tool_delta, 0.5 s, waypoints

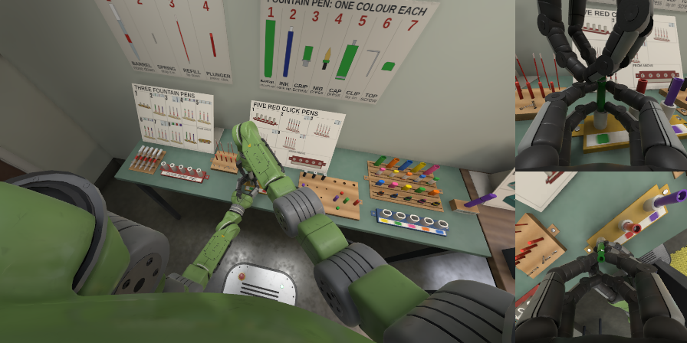R -38 733 431, 0 100 -1, 66 0 -75, 6, tips 18 -10 146, 18 11 145, -18 7 144, -18 -5 144. L -27 780 435, 36 2 93, 93 0 -36, 8, tips 18 12 146, 18 -12 145, -18 -12 146, -18 12 146. Base. Camera 835, 0 86 52, 100 0 0

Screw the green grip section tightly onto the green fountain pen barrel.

R510484500500500631494t500509496i500488495m500493497r500507497 L500500501500500500492t500496498i500507497m500507497r500491496 B500500500
